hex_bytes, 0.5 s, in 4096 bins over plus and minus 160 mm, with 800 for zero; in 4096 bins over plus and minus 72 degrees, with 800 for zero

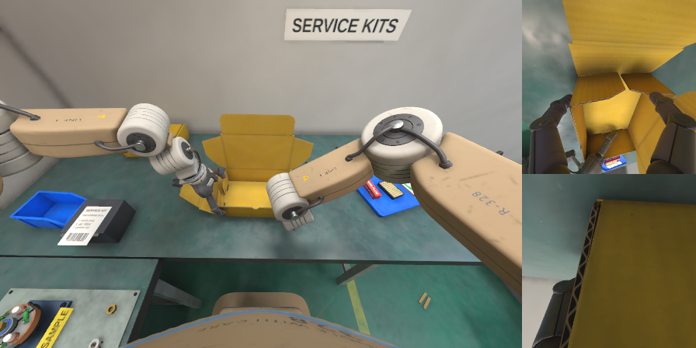R 102 513 372, 10 67 73, -99 7 7, 5, tips 0 -14 146, 0 8 144. L -125 469 329, 25 94 24, -10 -23 97, 113, tips 0 69 144, 0 -60 146. Base. Head 0 48. Camera 1333, 0 74 67, 100 0 0

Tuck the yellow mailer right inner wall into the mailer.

80F80280C800800800FF18008008008008008007F18027CB8008008002D4800800800800800800800800800800800
